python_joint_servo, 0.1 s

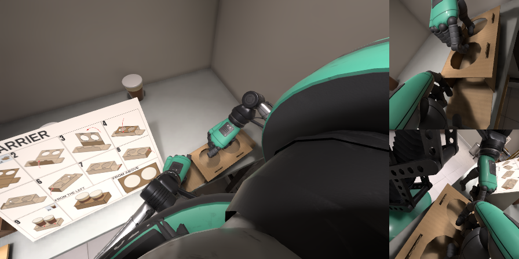R joints -28 28 20 119 72 -94 -89, 235 -288 45, 1 2 -100, 0 100 2, 21, tips 17 22 106, 17 72 107, 6 44 75, -10 40 66, -21 39 60. L joints 16 18 -74 111 -1 -59 29, 246 -139 22, 6 -8 -100, -62 78 -9, 21, tips 16 -22 107, 17 -72 107, 6 -43 75, -10 -40 66, -21 -39 59. Torso joints 328. Base. Head -36 54. Camera 79 -43 592, 44 -34 -83, -59 -81 3
right.servo_j([-0.481, 0.484, 0.351, 2.081, 1.248, -1.647, -1.557])
right.gripper.move(0.021)
right.move_thumb(0.017, 0.022, 0.106)
right.move_index(0.017, 0.072, 0.107)
right.move_middle(0.006, 0.044, 0.075)
right.move_ring(-0.010, 0.040, 0.066)
right.move_little(-0.021, 0.039, 0.060)
left.servo_j([0.280, 0.316, -1.297, 1.945, -0.026, -1.029, 0.512])
left.gripper.move(0.021)
left.move_thumb(0.016, -0.022, 0.107)
left.move_index(0.017, -0.072, 0.107)
left.move_middle(0.006, -0.043, 0.075)
left.move_ring(-0.010, -0.040, 0.066)
left.move_little(-0.021, -0.039, 0.059)
torso.move(0.328)
base.move(0.000, 0.000, 0.000)
head.move(-0.628, 0.943)

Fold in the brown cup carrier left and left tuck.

right.gripper.move(0.016)
right.move_thumb(0.018, 0.026, 0.106)
right.move_index(0.018, 0.067, 0.107)
right.move_little(-0.021, 0.039, 0.059)
left.move_thumb(0.016, -0.021, 0.107)
left.move_index(0.017, -0.072, 0.108)
